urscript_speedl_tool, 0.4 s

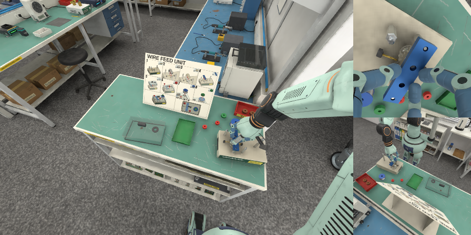R 271 599 301, -19 98 3, -96 -20 18, 22, tips 0 -25 146, 13 11 144, -11 11 144. Base. Camera 1525, 0 82 58, 100 0 0

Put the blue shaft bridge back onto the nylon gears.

speedl(in_tool([0.000, -0.002, 0.009, 0.00, 0.00, 0.00]), a=5)
rq_move(242)
set_thumb([0.000, -0.006, 0.003])
set_index([0.006, 0.005, 0.002])
set_middle([-0.007, 0.008, 0.003])
set_base([0.000, 0.000, 0.000])
